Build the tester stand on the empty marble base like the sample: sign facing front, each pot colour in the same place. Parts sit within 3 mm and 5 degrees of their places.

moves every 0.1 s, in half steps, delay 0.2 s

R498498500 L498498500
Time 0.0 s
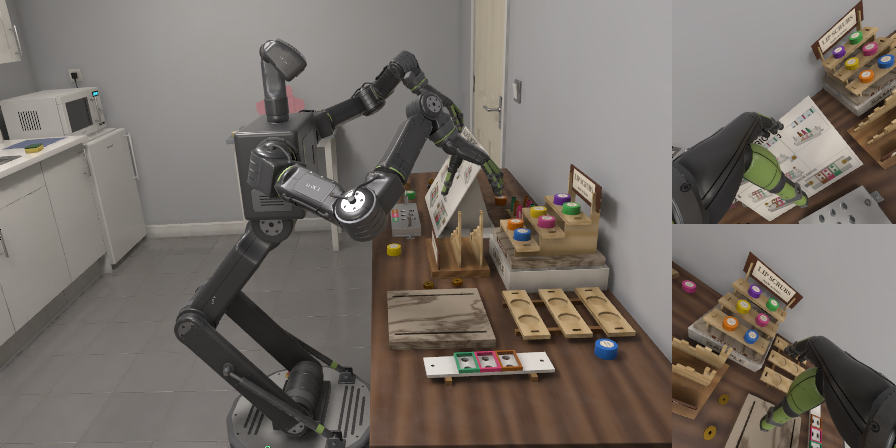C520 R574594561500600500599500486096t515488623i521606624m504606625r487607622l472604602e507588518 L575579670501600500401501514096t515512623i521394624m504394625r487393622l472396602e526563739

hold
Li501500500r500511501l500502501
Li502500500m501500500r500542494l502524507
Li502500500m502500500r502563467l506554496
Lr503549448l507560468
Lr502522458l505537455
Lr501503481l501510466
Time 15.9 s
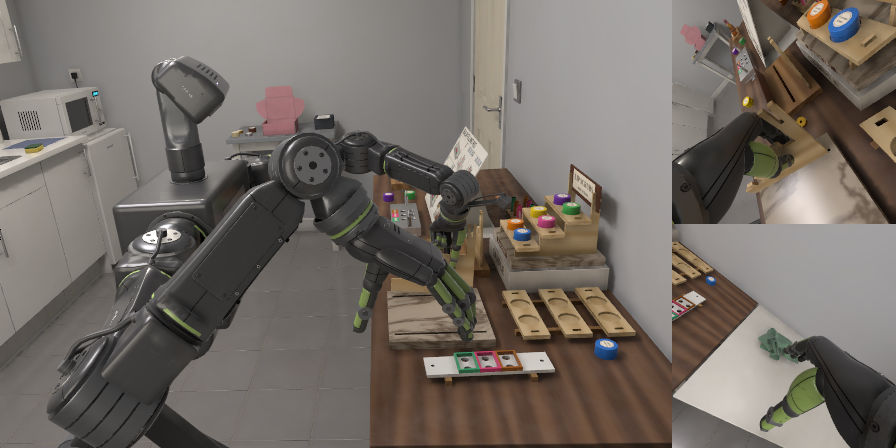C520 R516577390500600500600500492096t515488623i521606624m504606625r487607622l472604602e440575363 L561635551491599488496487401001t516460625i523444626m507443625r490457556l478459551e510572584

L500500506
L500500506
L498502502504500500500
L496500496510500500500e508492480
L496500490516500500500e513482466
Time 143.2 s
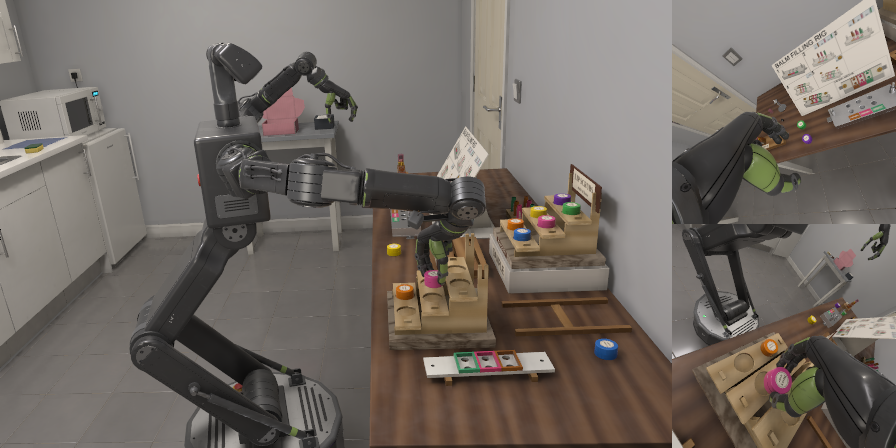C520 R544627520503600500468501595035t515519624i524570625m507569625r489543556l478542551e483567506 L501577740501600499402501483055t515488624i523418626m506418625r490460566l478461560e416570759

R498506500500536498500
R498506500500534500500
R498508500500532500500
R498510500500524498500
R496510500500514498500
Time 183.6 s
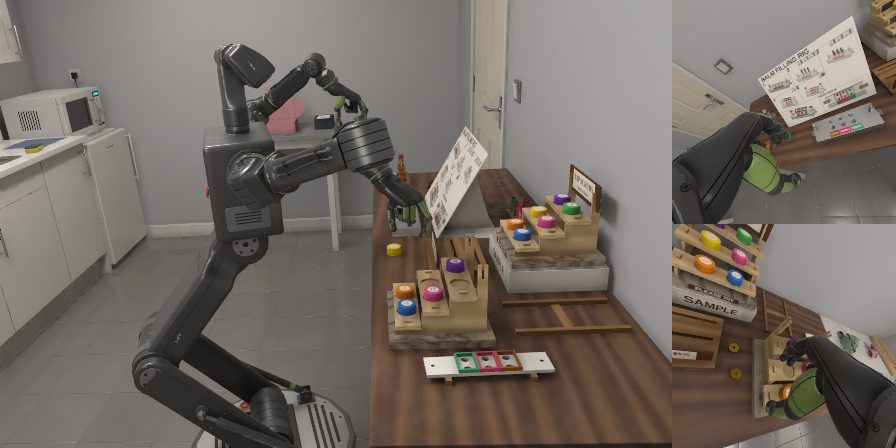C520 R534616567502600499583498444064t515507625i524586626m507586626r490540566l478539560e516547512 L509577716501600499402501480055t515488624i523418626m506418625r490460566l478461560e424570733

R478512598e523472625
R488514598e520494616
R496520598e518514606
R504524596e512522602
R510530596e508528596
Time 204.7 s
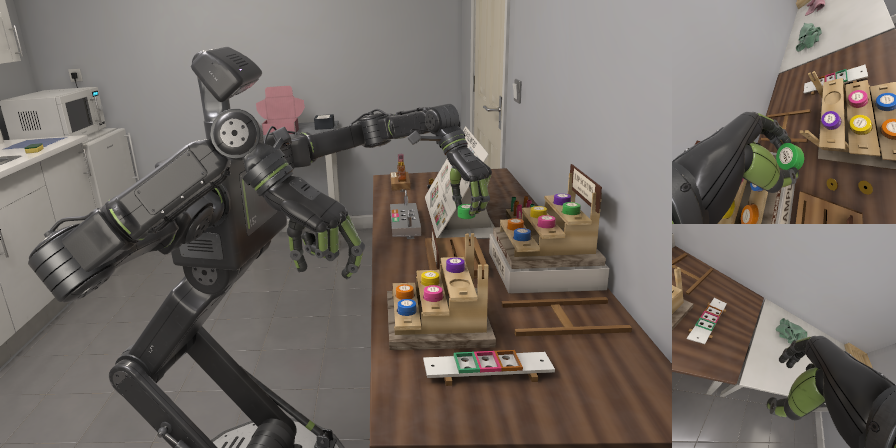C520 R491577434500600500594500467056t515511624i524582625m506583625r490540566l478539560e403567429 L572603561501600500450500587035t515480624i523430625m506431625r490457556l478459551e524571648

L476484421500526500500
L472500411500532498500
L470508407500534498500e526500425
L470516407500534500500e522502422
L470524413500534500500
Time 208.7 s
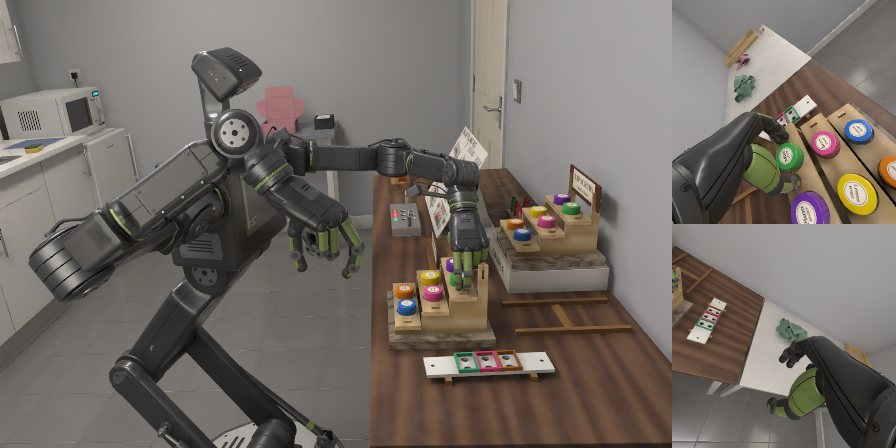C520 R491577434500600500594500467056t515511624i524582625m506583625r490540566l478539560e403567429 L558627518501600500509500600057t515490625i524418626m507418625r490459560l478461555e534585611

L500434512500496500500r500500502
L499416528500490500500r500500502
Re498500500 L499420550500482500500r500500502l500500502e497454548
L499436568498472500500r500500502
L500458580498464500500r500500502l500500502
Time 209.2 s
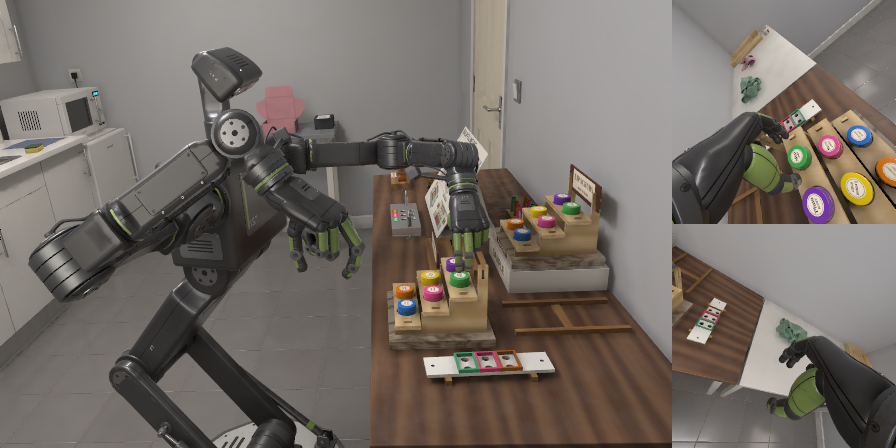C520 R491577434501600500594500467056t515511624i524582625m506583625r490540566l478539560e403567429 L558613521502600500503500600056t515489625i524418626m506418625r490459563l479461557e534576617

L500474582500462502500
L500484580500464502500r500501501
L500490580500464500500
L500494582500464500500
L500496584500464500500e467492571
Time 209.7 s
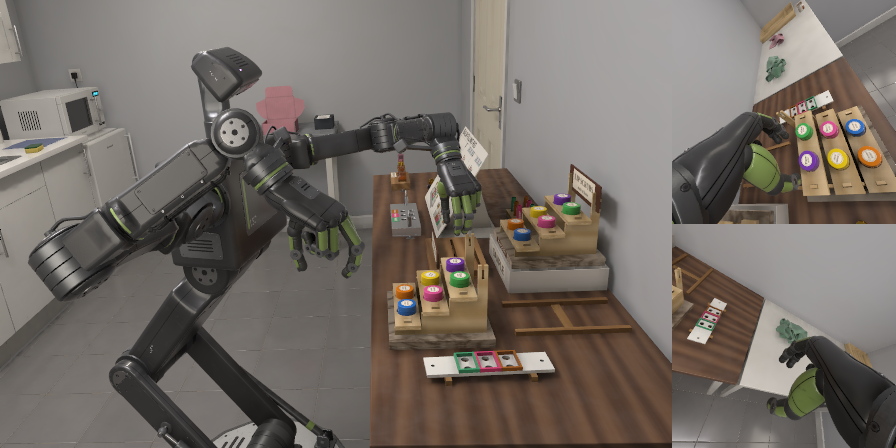C520 R491577434501600500594500467056t515511624i524582625m506583625r490540566l478539560e403567429 L559604542502600500471501596056t515489625i524418626m506418625r490460566l479461560e528572639

L500500584500462500500e465492565
L500502582498462500500e461498565
L502506582498464500500
L502506582500464500500
L500510582500464500500
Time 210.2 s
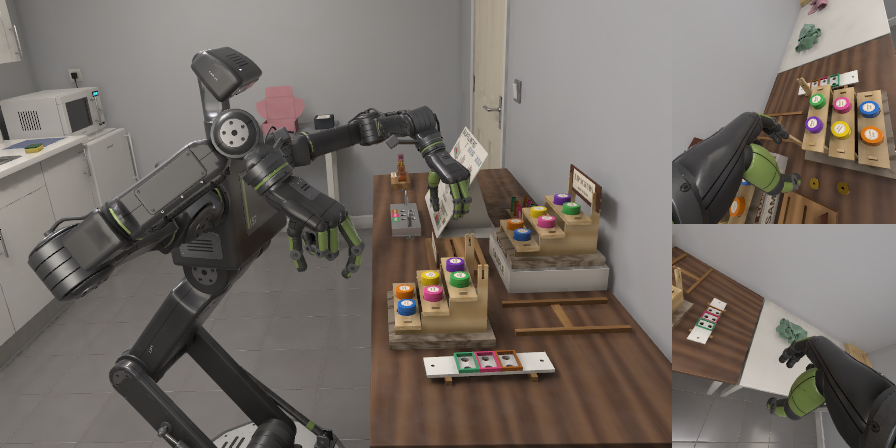C520 R491577434501600500594500467056t515511624i524582625m506583625r490540566l478539560e403567429 L560605564502600499439502579056t515489625i524418626m506418625r490460566l479461560e518572657

L500512582500464500500
L500516580500464500500
L500522580500462500500
L498528576500462500500
L500534574500464500500
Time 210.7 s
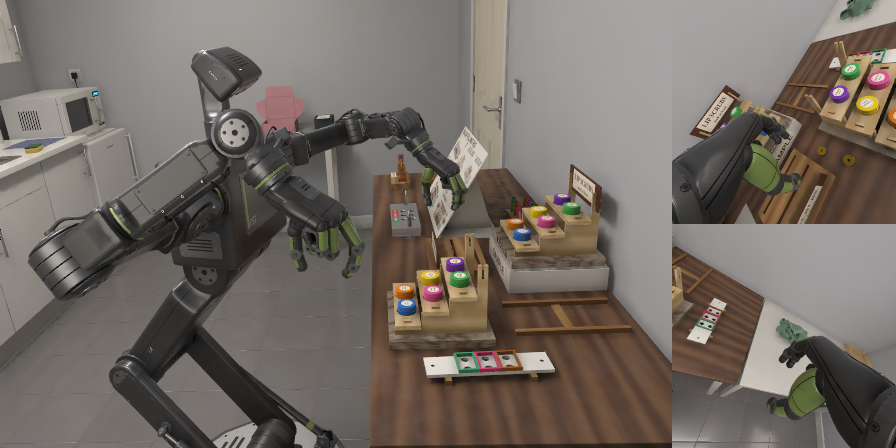C520 R491577434500600500594500467056t515511624i524582625m506583625r490540566l478539560e403567429 L561608586503600499416503554056t515489625i524418626m506418625r490460566l479461560e506574671

L501542570500464500500
L501552564500462500500
L499564554500466500500
L499576542500472500500
L499572528500480500500
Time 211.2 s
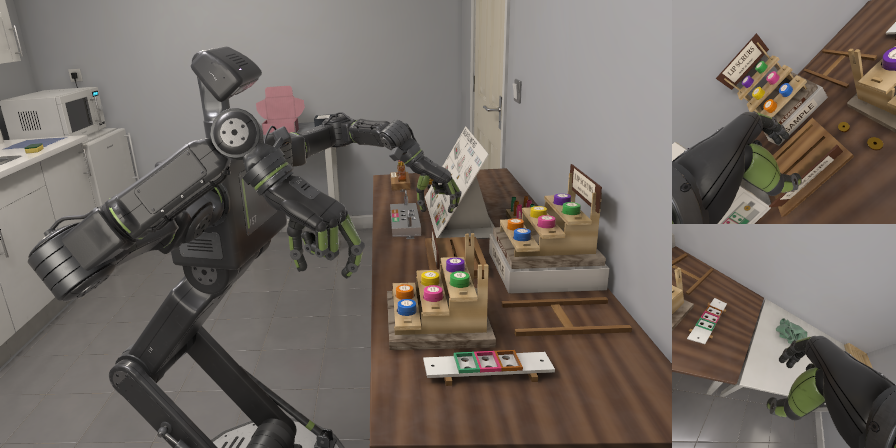C520 R491577434501600500594500467056t515511624i524582625m506583625r490540566l478539560e403567429 L561620605503600499402504522056t515489625i524418626m506418625r490460566l479461560e496577678

L500558514500490500500
L500536506500496500500
L498514502
hold
hold
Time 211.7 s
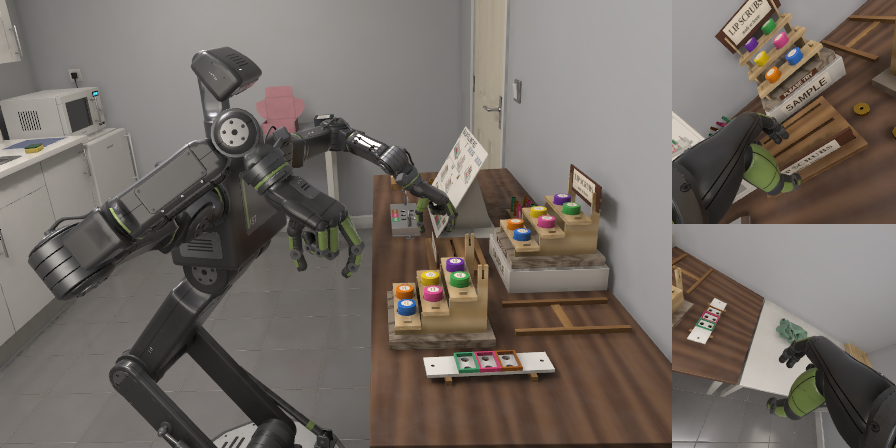C520 R491577434501600500594500467056t515511624i524582625m506583625r490540566l478539560e403567429 L561636610503600499400503509056t515489625i524418626m506418625r490460566l479461560e494580679

hold
L500512498t500495500i500504500m500505500
L500528498
L500538498502500500500t500495500i500505500m500505500
L500540498t500496500i500505500m500505500
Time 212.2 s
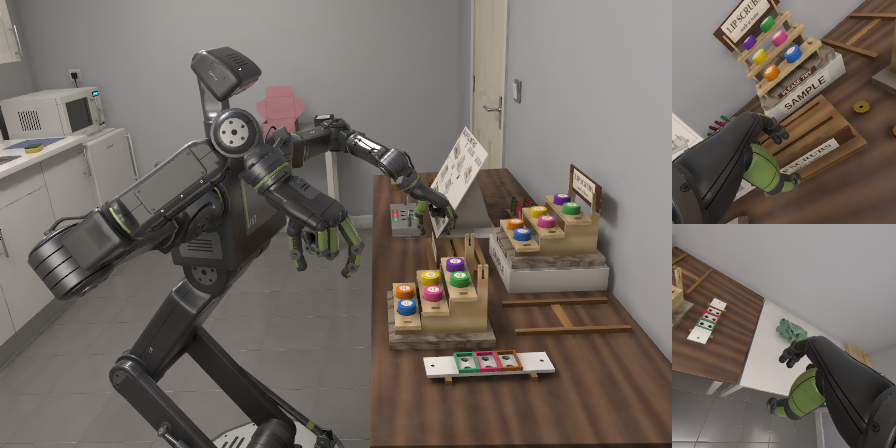C520 R491577434501600500594500467056t515511624i524582625m506583625r490540566l478539560e403567429 L561639610503600499400503509049t515485625i524421626m506421625r490460566l479461560e495580678

L500534500t500496500i500506500m500505500
L500524502t500496500i500506500m500505500e506496498
L500512500t500496500i500506500m500505500e504496498
Lt500496500i500506500m500505500
Lt500495500i500506500m500505500
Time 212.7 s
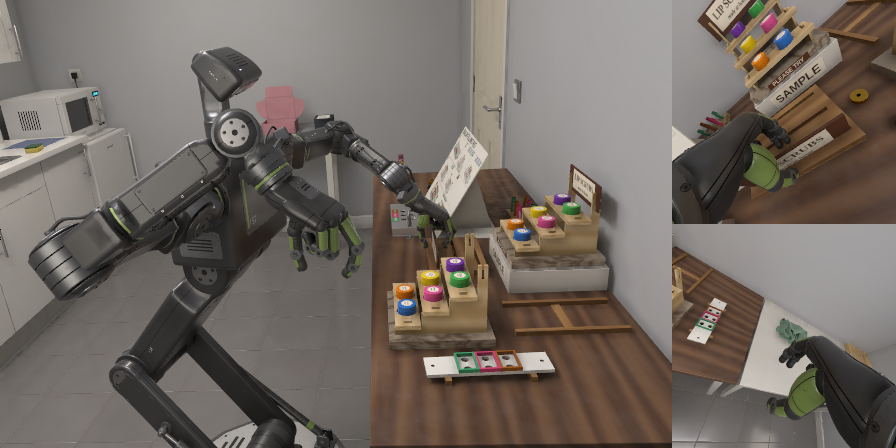C520 R491577434500600500594500467056t515511624i524582625m506583625r490540566l478539560e403567429 L562647610503600500401503509035t515480625i524429626m506429625r490460566l479461560e497581677

Lt500495500i500507500m500505500
Lt500495500i500507500m500505500
Lt500495500i500507500m500505500
Lt500495500i500507500m500505500
Lt499495500i500507500m500505500
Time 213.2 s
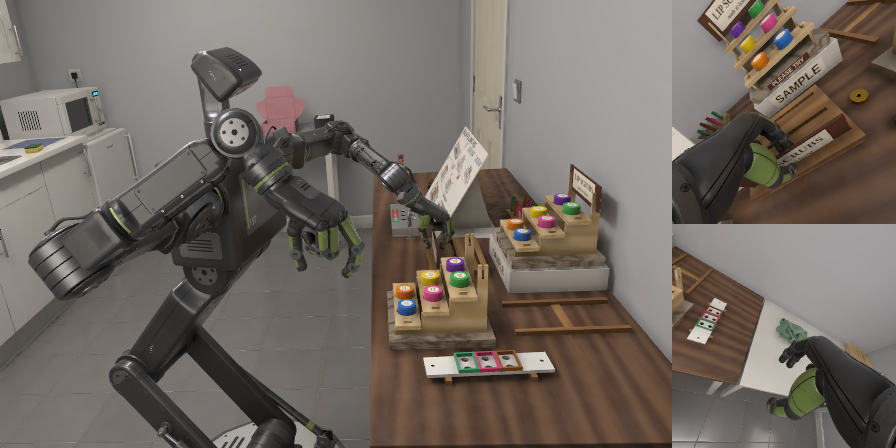C520 R491577434501600500594500467056t515511624i524582625m506583625r490540566l478539560e403567429 L562647610503600500401503509019t516473625i524440626m506437625r490460566l479461560e497581677

Lt499495500i500507499m500505500
Lt500494500i500506499m500505500
Lt500494500m500505500
Lt500494500m500505500
Lt500498500m500501500
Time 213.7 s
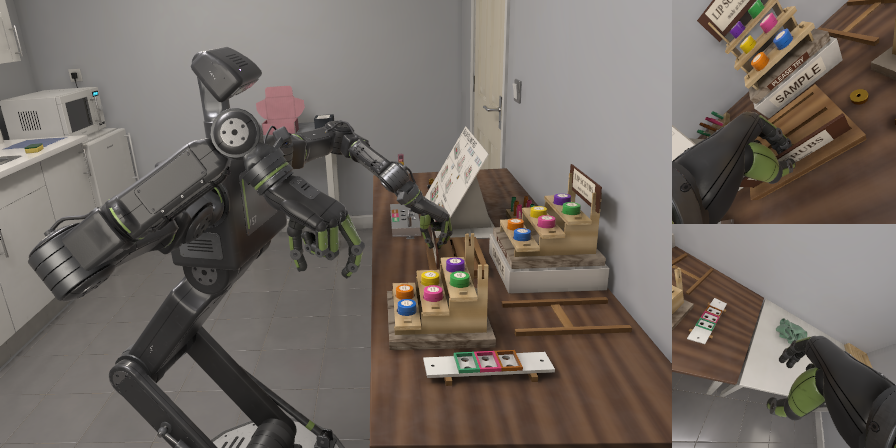C520 R491577434501600500594500467056t515511624i524582625m506583625r490540566l478539560e403567429 L562647610503600500401503509003t515465625i524448626m506445625r490460566l479461560e497581677

Lt501494498i499504499m500501499l500500499
Lt501490496i498506498m500502498r500500497l501500497
Lt501489496m500503498
Lt501489496i498508497m500504498r500500497l501499497
Lr500500497l501500497
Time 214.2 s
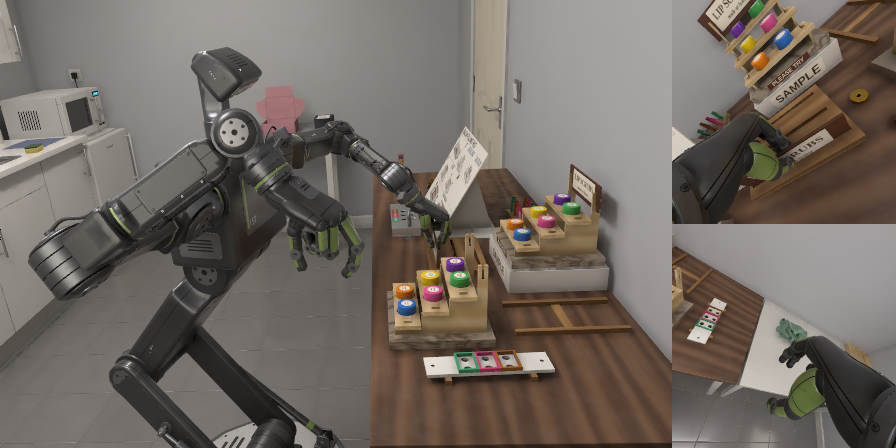C520 R491577434501600500594500467056t515511624i524582625m506583625r490540566l478539560e403567429 L562647610503600500400503509000t515463624i524448626m506447624r490460563l479461557e497581677

Lr500500497l500500498
Lt501489497r500500497l500500498
hold
Lr500499497l500499498
hold
hold
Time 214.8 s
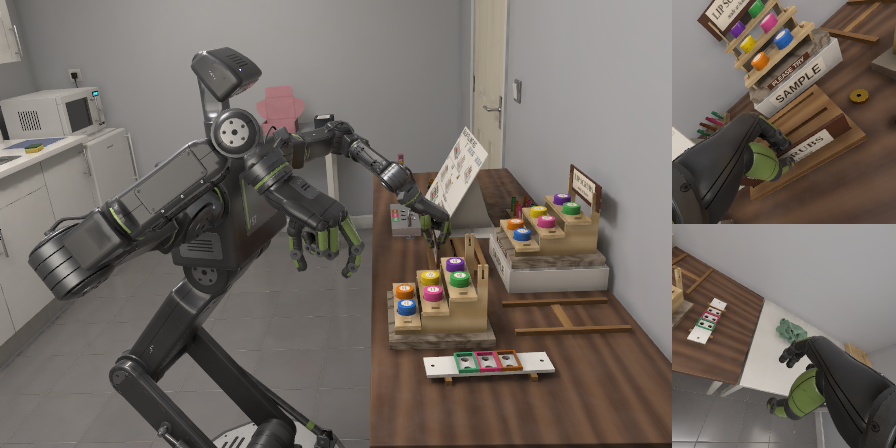C520 R491577434501600500594500467056t515511624i524582625m506583625r490540566l478539560e403567429 L562647610503600500400503509000t515463625i525449626m507448624r490460559l479461554e497581677

L500478498m499503499r499499499l500499499
L500458498
L500442498
L498430496500500502500r500499499l500499499
L500414488500500504500
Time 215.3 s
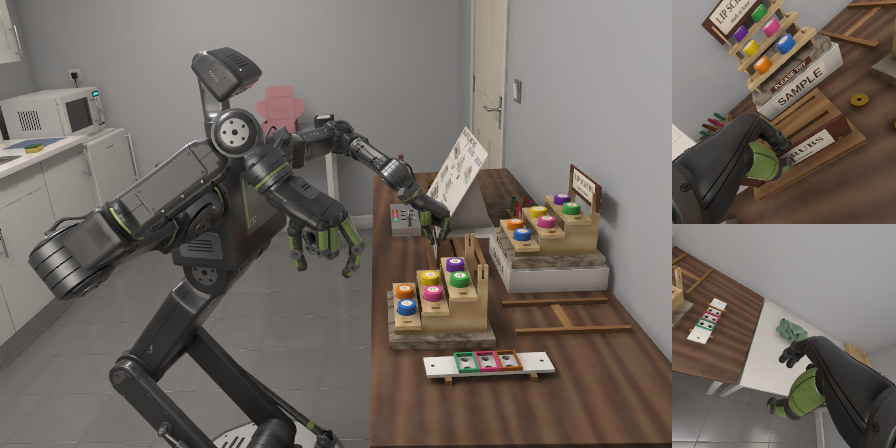C520 R491577434500600500594500467056t515511624i524582625m506583625r490540566l478539560e403567429 L562641609503600500400503509000t515463625i524449626m506447625r490459557l478459552e496580678

L504404476500500508500
L507404460502500510500
L509408446502498512500e559474455
L511418432502498512500e569470441
L512426422502500512500e571466429
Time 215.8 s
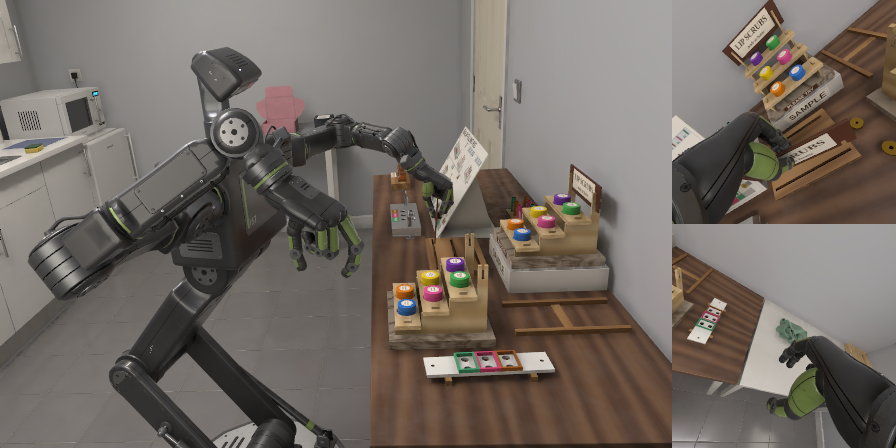C520 R491577434501600500594499467056t515511624i524582625m506583625r490540566l478539560e403567429 L562618603497600501400497509000t515463625i524450626m506447625r490458556l478458551e505575672

L512440414502500512500e570464419
L514450408500500510500
L514458404500500510500
L514466402500498510500
L514472400500498510500
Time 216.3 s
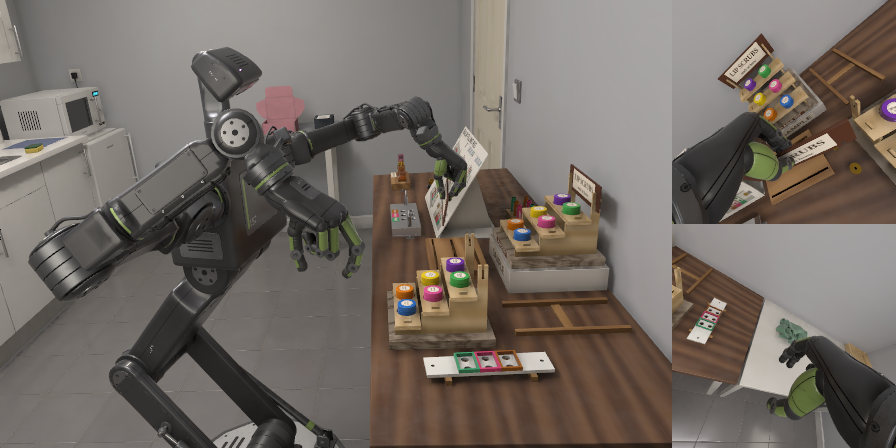C520 R491577434500600500594500467056t515511624i524582625m506583625r490540566l478539560e403567429 L565601580486599501401486508000t515463625i524450626m506447625r490458556l478458551e523566650

L514478398500500510500
L514482398502500512500
L514488398502500510500e520478384
L514492396500500510500e510480384
L516494398500498508500
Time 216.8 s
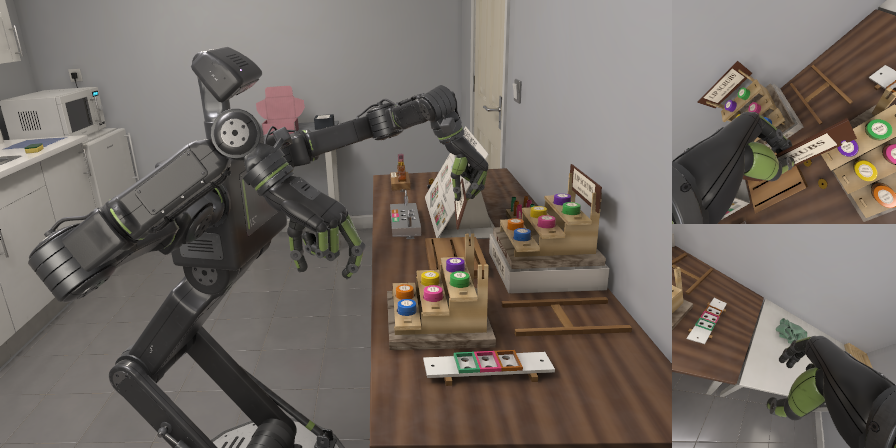C520 R491577434500600500594500467056t515511624i524582625m506583625r490540566l478539560e403567429 L569595552475597503404475507000t515463625i524450626m506447625r490458556l478458551e532561620

L514504408500498506500
L512516420498500504500
L507530452498500502500
L502534482
L500522500
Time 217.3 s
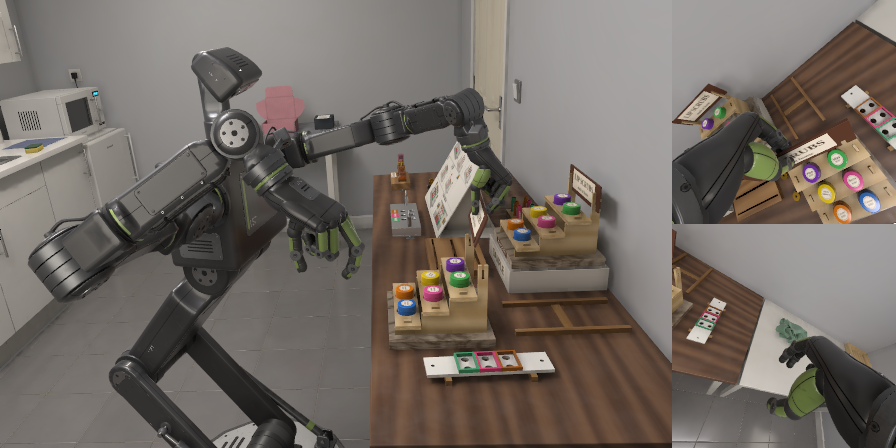C520 R491577434501600500594500467056t515511624i524582625m506583625r490540566l478539560e403567429 L572597526468595503406467507000t515463625i524450626m506447625r490458556l478458551e531561595

hold
hold
hold
hold
hold
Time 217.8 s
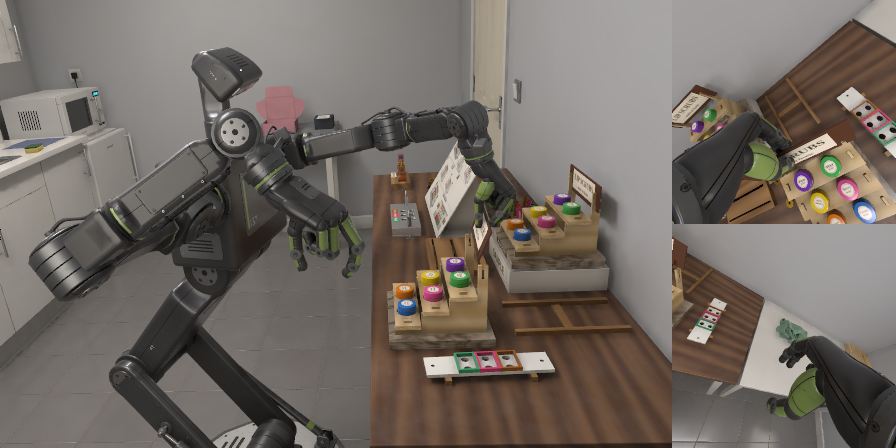C520 R491577434501600500594500467056t515511624i524582625m506583625r490540566l478539560e403567429 L572601525468595503406468507000t515463625i524450626m506447625r490458556l478458551e531563595

L498498504
L498498506t503489496i497508497r500499500
hold
hold
hold
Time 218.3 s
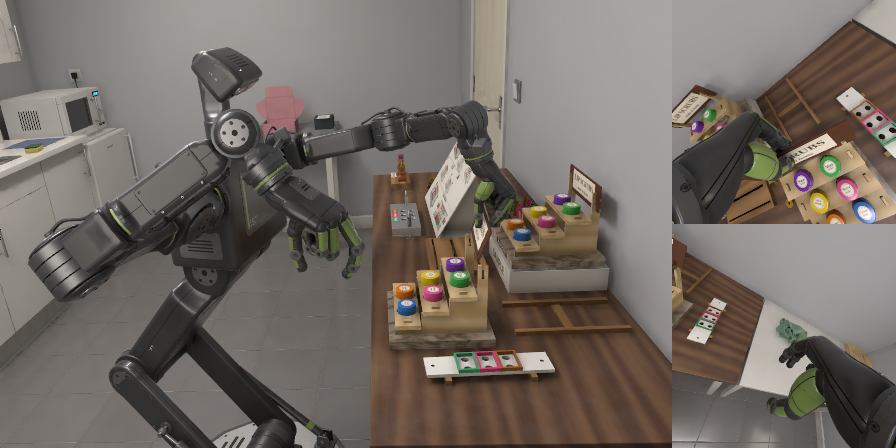C520 R491577434501600500594500467056t515511624i524582625m506583625r490540566l478539560e403567429 L572601525468595502406468507000t515463625i524450626m506447625r490458556l478458551e531563595

L498500502502498500500
L498504502504492498500
L498508502504490494500
L498508504504490494500
L498508504504490496500
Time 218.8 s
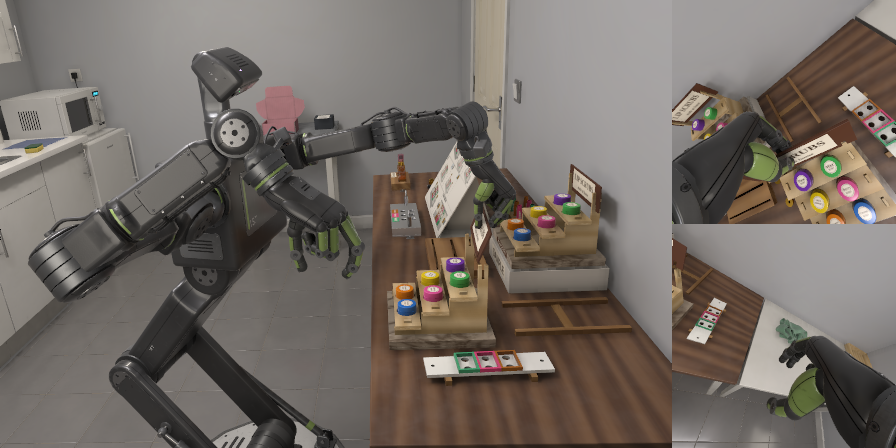C520 R491577434500600500594500467056t515511624i524582625m506583625r490540566l478539560e403567429 L572602525469595503405469503000t515463624i523450626m506447625r490457556l478458551e531563594

L498508504502492498500
L498508502
L502504502
L502500502500500498500
L502500502500500496500
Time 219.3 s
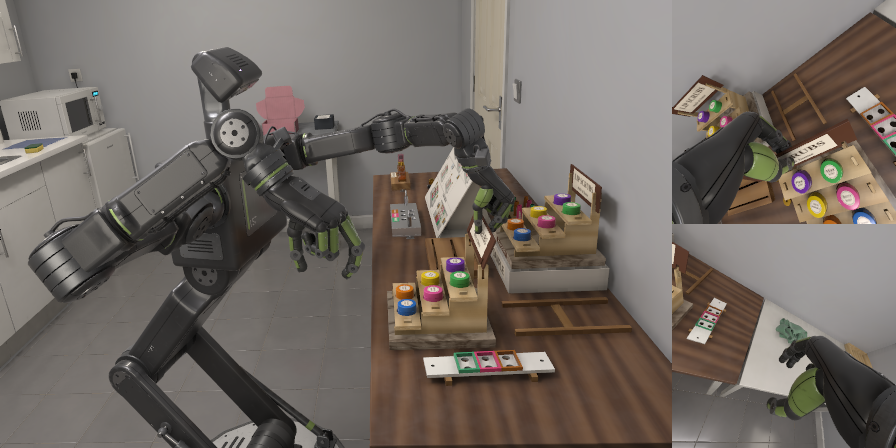C520 R491577434501600500594500467056t515511624i524582625m506583625r490540566l478539560e403567429 L572605525471596503404471496000t515463624i523450626m506447625r490457556l478458551e531564593

L498500502500502492500
L494500504498502486500
L488500504498500480500e504494522
L486500504498500478500e502490524
L486498504498500480500
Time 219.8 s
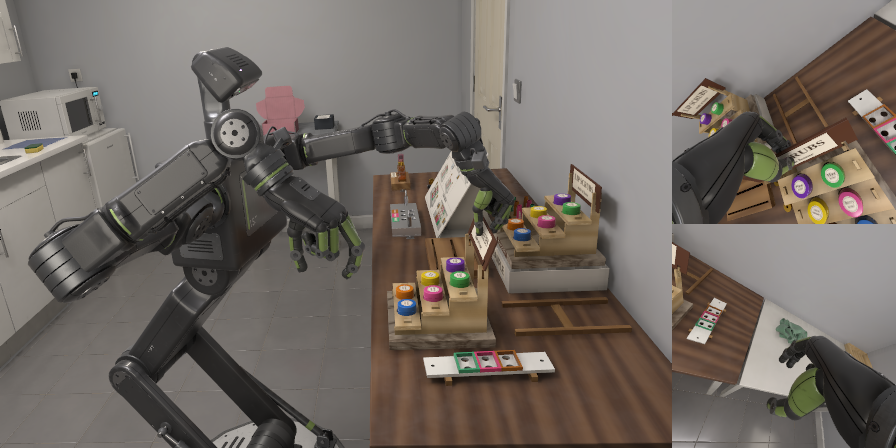C520 R491577434500600500594500467056t515511624i524582625m506583625r490540566l478539560e403567429 L573605525479598503402479497000t515463624i523450626m506447625r490457556l478458551e532563597

L486500504498500482500
L486502504498500480500
L488506506498500482500
L490508504498500488500
L492508504500500492500
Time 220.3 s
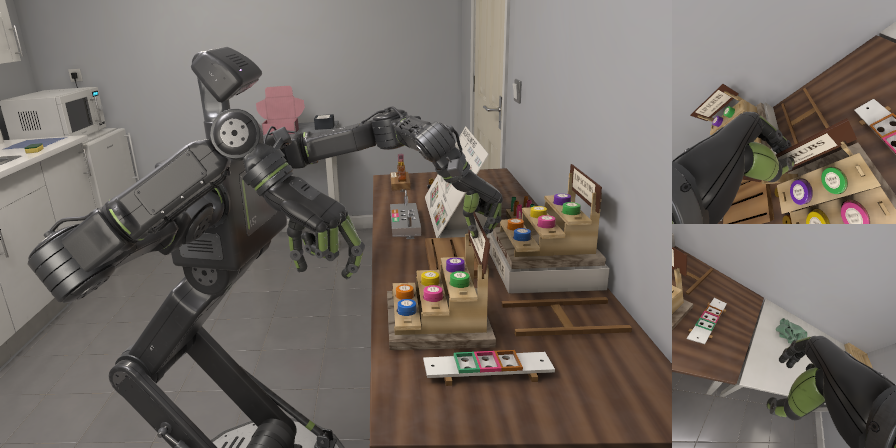C520 R491577434501600500594500467056t515511624i524582625m506583625r490540566l478539560e403567429 L570606525498600502400498497000t515463624i523450626m506447625r490457556l478458551e532563601

L496508504500500494500
L498510506
L498510506t502489497
L498510506
L498508504
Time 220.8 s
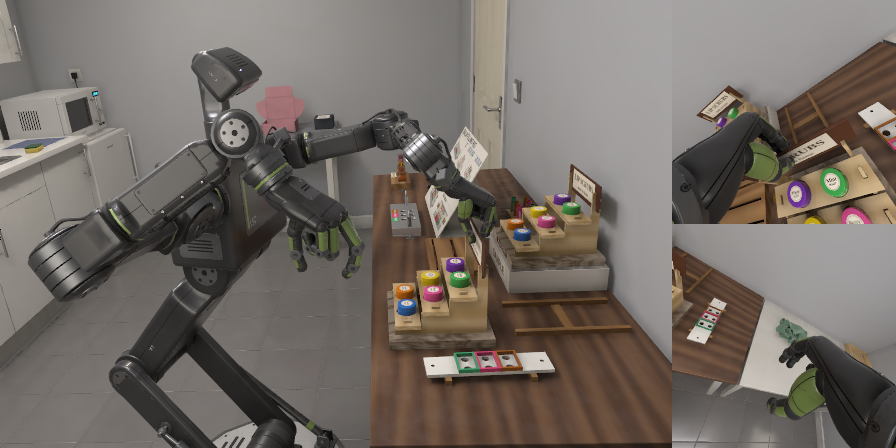C520 R491577434500600500594500467056t515511624i524582625m506583625r490540566l478539560e403567429 L569609526505600501400505497000t515463624i523450626m506447625r490457556l478458551e533564603

L498506502
L498502500
hold
L500498504
L500498506
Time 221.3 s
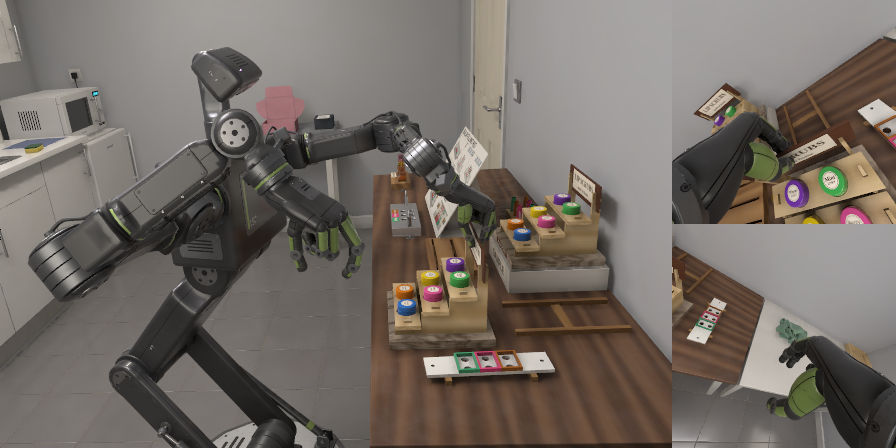C520 R491577434500600500594500467056t515511624i524582625m506583625r490540566l478539560e403567429 L569611526504600501400504497000t515463625i523450626m506447625r490457556l478458551e533565603

L498500504
L498504502
L498508502
L498508502
L500508502
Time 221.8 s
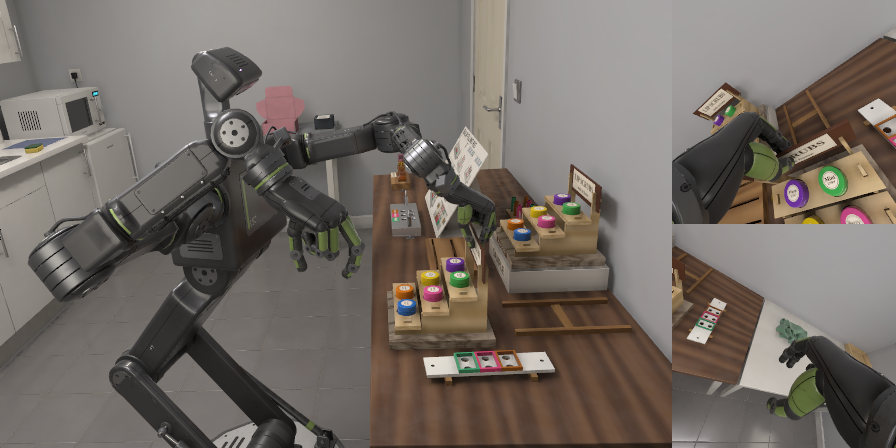C520 R491577434501600500594500467056t515511624i524582625m506583625r490540566l478539560e403567429 L569612526504600501400504497000t515463625i523450626m506447625r490457556l478458551e533566603

L500506502
L500506502
hold
hold
L498500504
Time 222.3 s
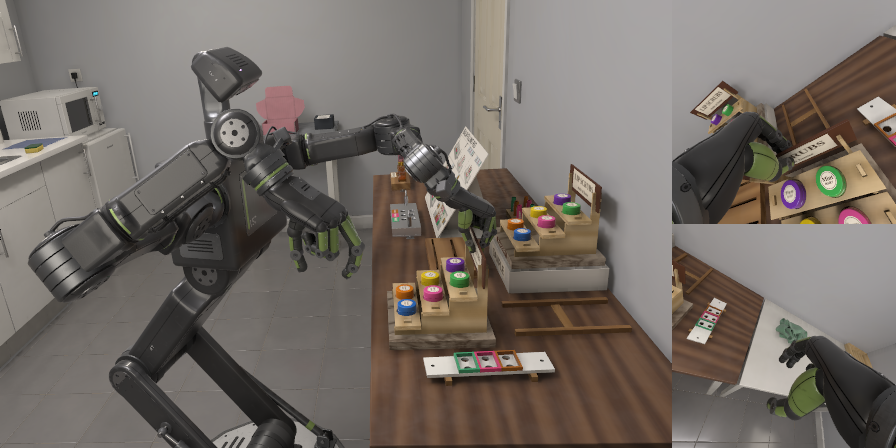C520 R491577434501600500594500467056t515511624i524582625m506583625r490540566l478539560e403567429 L569615526504600501400504497000t515463625i523450626m506447625r490457556l478458551e533567603

hold
hold
Lt501492498i499505498m500503499
Lt500497499i500502499m500501499
Lt500501500i500499500m500499500
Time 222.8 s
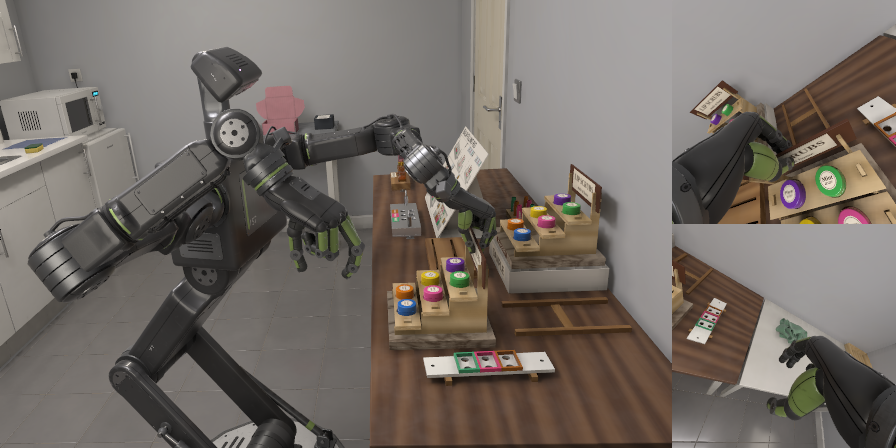C520 R491577434501600500594500467056t515511624i524582625m506583625r490540566l478539560e403567429 L569615526504600501400504497000t515463625i523450626m506447625r490457556l478458551e533567603

Lt500503500i499497500m500496500
Lt500505500i500494500m500495500
Lt501514499i500480499m500485500r500501502l500502504
Lt501510500i500483500r500502506l500501503
Lt500505500i500489500r500501504l501502505
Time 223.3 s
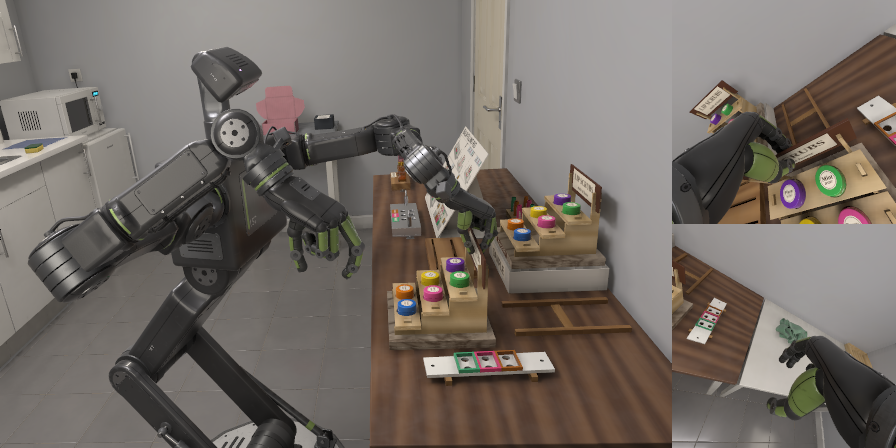C520 R491577434500600500594500467056t515511624i524582625m506583625r490540566l478539560e403567429 L569615526504600501400504497009t514468625i523445625m506443625r490457556l478458551e533567603

Ll500500503
Lr500500502l500500503
L500494502l500500502
L500474502r500500502
L498448502r500500502l501500501
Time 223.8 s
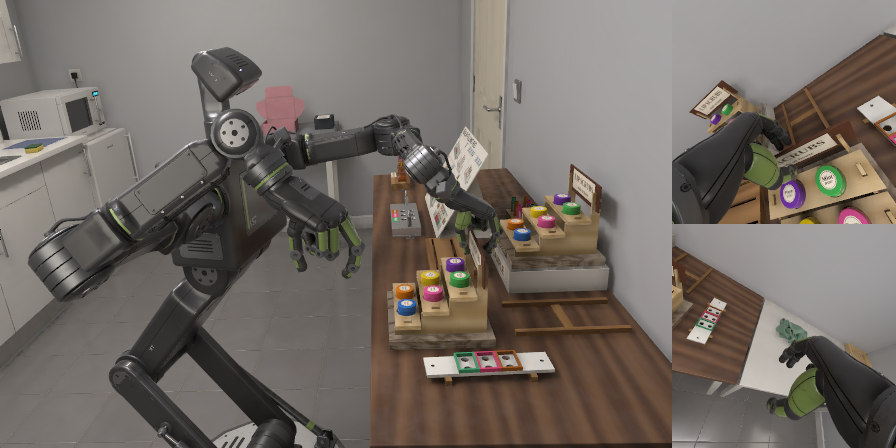C520 R491577434501600500594500467056t515511624i524582625m506583625r490540566l478539560e403567429 L569615526504600501400504497030t515476625i524431625m506431625r490459562l478460557e533567603

L496424502r500500502l501500501e492456498
L492406504r500500502
L480400508l500501501
L466404513r500501501
L448424521r500501501
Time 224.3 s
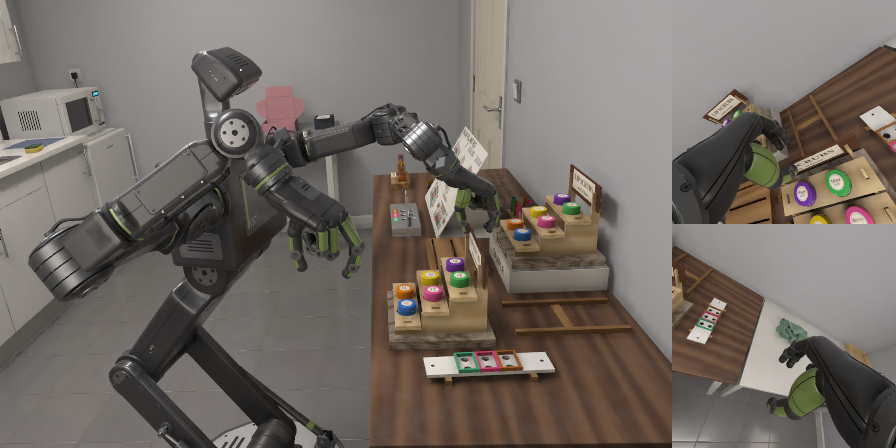C520 R491577434501600500594500467056t515511624i524582625m506583625r490540566l478539560e403567429 L568597527504600501400504497030t515476625i524431625m506431625r490459565l479460559e531557603

L435448525
L442470523e492474514
L458486517e492474512
L476498510e494484504
hold
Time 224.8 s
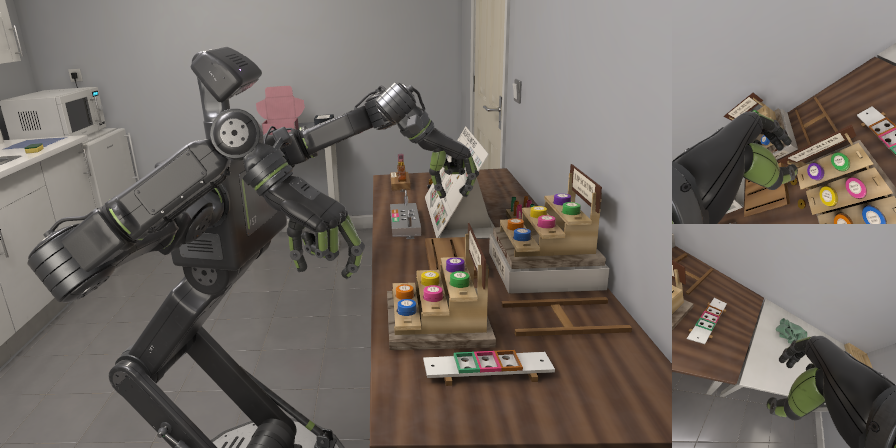C520 R491577434501600500594500467056t515511624i524582625m506583625r490540566l478539560e403567429 L554582531505600501400505497030t515476625i524431625m506431625r490460566l478461559e529548607

hold
hold
L488504512500506500500t500506500i500495500m500494501
L478510518500516500500t500517500i500484500m500483501
L480516520500524500500i500485500m500485500
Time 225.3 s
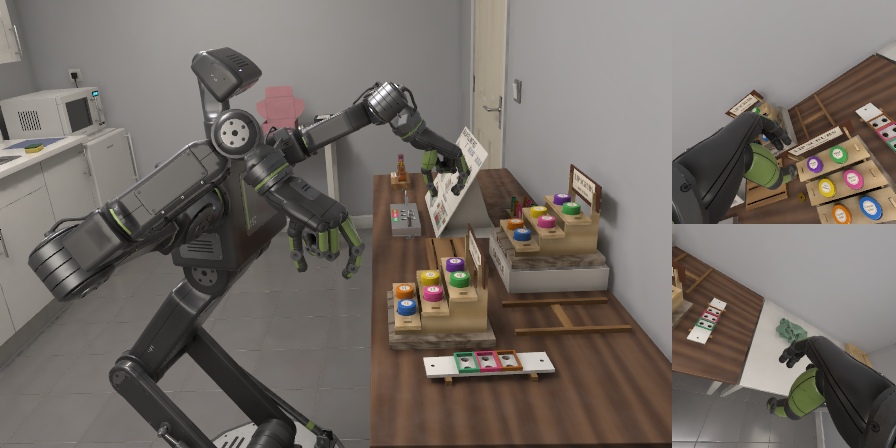C520 R491577434500600500594500467056t515511624i524582625m506583625r490540566l478539560e403567429 L552583532505600501400505497030t515476625i524430625m506431625r490460566l478461559e528548608

L486518516500530502500
L488520510500534502500
L490518508502536500500
L494518508502536500500
L494518508500536502500
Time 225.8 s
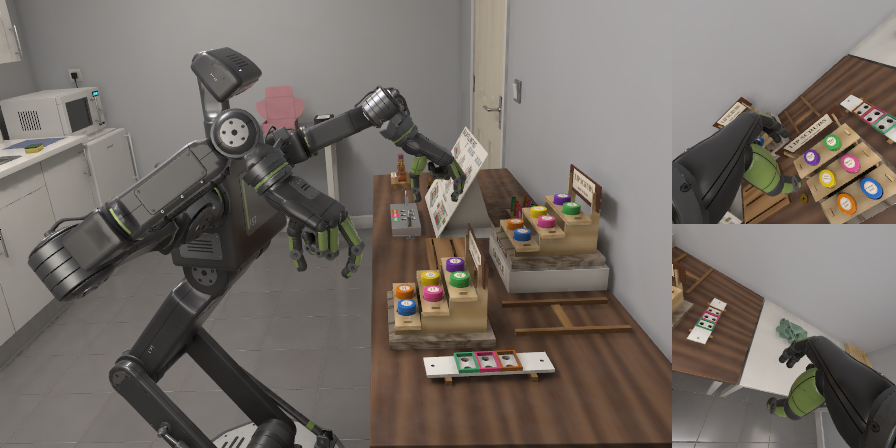C520 R491577434501600500594500467056t515511624i524582625m506583625r490540566l478539560e403567429 L548588535504600501403504523063t514492625i524415625m506415625r490460566l478461559e530553618

L494520508500534502500
L494518506500534500500e499518532
L496518506500536500500e497516530
L496518506500536502500
L496520506500534502500
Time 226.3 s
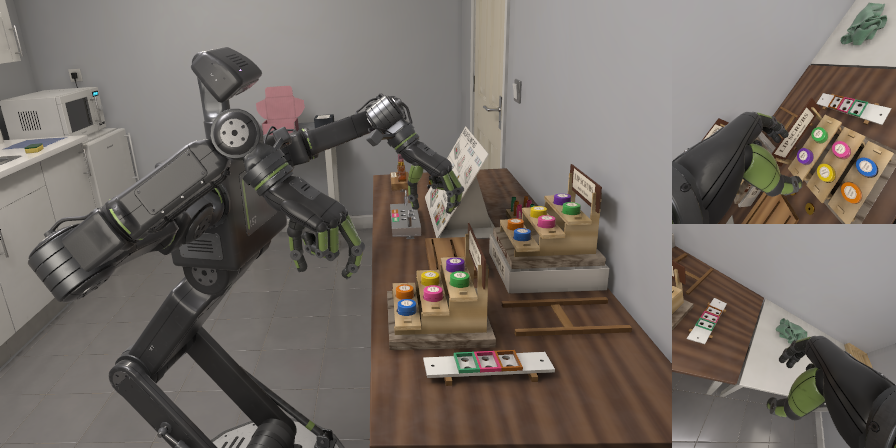C520 R491577434501600500594500467056t515511624i524582625m506583625r490540566l478539560e403567429 L547593536504600501416503554063t514493625i524415625m506414625r490460566l478461559e530559627

L496518504498534500500
L496518504498536500500
L496520506500536502500
L498520506500534502500
L498518504500534500500
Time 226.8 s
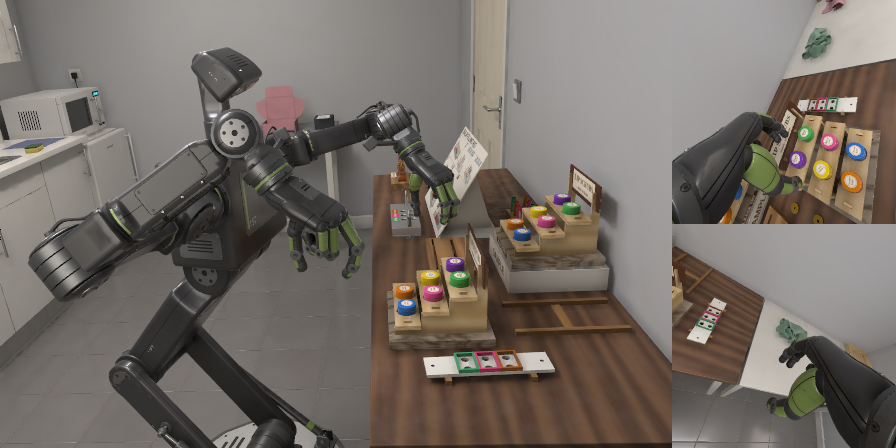C520 R491577434501600500594500467056t515511624i524582625m506583625r490540566l478539560e403567429 L546599537504600500438502579063t514493625i524415625m506414625r490460566l478461559e530566633

L498518504500536500500
L498520504500536500500
L498520504500536500500
L498518504500534500500e500514504
L498518504500534502500
